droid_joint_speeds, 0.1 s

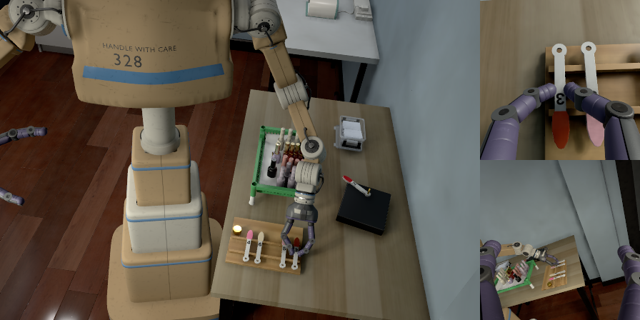R joints 34 49 -3 87 -78 38 154, 427 -247 478, 23 97 -7, 87 -24 -43, 126, tips 0 -74 146, 0 74 147. L joints -11 25 5 77 -32 -19 107, 371 384 23, 61 -18 -77, -29 -96 0, 7, tips 0 12 146, 0 -11 146. Torso joints 634. Base. Camera 1113 33 1123, -71 15 -69, 14 99 7

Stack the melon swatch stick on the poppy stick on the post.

[0.00, 0.00, 0.00, 0.00, 0.00, 0.00, 0.00, 0.00, 0.000, 0.000, 0.000, 0.000, 0.000, 0.000, -0.11, 0.05, 0.11, 0.35, -0.13, -0.19, 0.19, 1.00, 0.000, 0.000, 0.000, 0.000, 0.000, 0.000, 0.000, 0.000, 0.000, 0.00]
